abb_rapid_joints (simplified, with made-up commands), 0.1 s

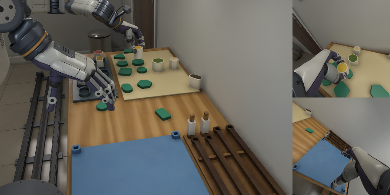R joints 54 116 -37 131 -81 61 -154, 371 -414 273, 0 0 -100, 100 0 0, 96, tips 15 -12 123, 21 106 124, 4 106 125, -13 107 122, -28 104 102. L joints 73 54 -77 110 39 -81 111, 616 252 118, 29 -26 -92, -69 -72 -1, 32, tips 15 -24 124, 24 -70 125, 6 -70 125, -10 -43 56, -22 -42 51. Torso joints 618. Base. Camera 397 -931 582, 18 84 -51, 98 -21 -1
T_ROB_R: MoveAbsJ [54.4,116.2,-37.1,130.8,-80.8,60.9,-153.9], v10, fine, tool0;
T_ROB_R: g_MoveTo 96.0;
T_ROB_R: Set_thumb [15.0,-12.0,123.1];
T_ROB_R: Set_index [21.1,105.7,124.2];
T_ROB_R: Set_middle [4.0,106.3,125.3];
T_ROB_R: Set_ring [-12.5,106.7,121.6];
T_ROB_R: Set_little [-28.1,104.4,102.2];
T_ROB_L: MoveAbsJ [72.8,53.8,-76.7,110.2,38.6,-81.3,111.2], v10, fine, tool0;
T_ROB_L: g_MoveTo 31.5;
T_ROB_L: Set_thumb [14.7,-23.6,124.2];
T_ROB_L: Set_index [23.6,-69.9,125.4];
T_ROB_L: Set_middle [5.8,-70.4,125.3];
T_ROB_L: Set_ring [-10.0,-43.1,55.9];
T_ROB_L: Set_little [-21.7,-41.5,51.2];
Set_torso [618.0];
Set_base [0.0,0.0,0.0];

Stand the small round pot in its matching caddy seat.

T_ROB_R: MoveAbsJ [54.3,116.3,-37.1,130.8,-80.9,60.9,-153.9], v10, fine, tool0;
T_ROB_L: MoveAbsJ [71.1,65.4,-76.5,119.5,41.3,-74.7,106.4], v500, fine, tool0;
T_ROB_L: g_MoveTo 16.7;
T_ROB_L: Set_thumb [20.0,-63.7,107.2];
T_ROB_L: Set_index [20.9,-48.0,118.2];
T_ROB_L: Set_middle [5.2,-49.4,117.2];
T_ROB_L: Set_ring [-10.1,-43.4,55.7];
T_ROB_L: Set_little [-21.0,-40.7,51.9];
Set_base [0.0,-0.1,0.0];
